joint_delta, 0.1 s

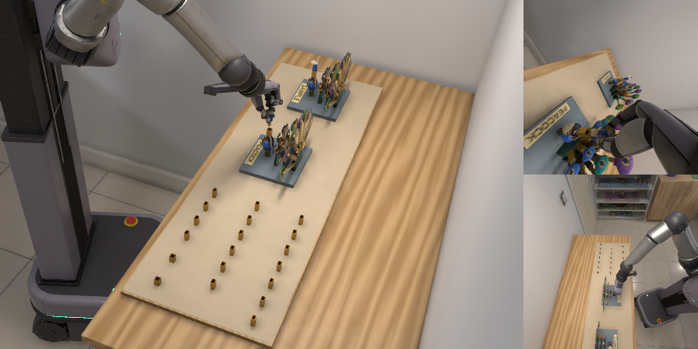R joints 151 22 -2 115 61 -19 -145, 504 -170 146, 32 -13 -94, 42 91 2, 3, tips 14 28 104, 14 48 105, 5 38 53, -8 34 50. Torso joints 767. Base. Camera 447 -1345 1015, 3 74 -67, 100 1 6

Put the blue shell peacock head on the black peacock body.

R496502504499502504498497t502512496i502489496m500500500r500500500 B500500500
